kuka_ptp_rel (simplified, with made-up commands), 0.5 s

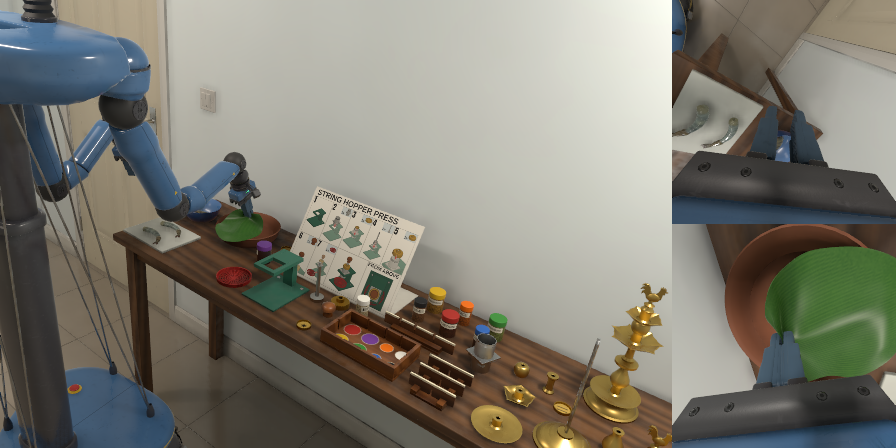R joints -4 21 84 -3 -85 -82, 634 -186 100, 34 -3 -94, -94 6 -34, 3. L joints 4 5 124 0 -110 -72, 492 242 191, 32 2 -95, 88 36 31, 20. Torso joints 706. Base. Camera -865 -1332 965, 80 42 -43, 50 -86 9

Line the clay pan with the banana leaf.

R: PTP_REL {A1 0.54, A2 5.59, A3 -18.93, A4 -0.72, A5 17.42, A6 0.73}
R: GRIP(0.0)
